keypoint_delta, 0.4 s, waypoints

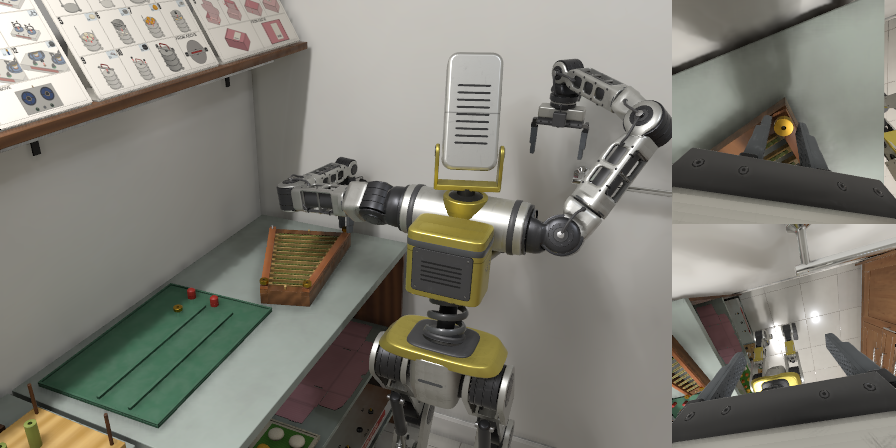R 578 526 1575, 0 100 0, 90 0 -44, 110. L 24 883 1876, 0 100 0, 54 0 -84, 35. Base. Camera 960, 0 42 91, 100 1 0

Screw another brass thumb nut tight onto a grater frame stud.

R501500499 L500500501481500529519500470 B499500500
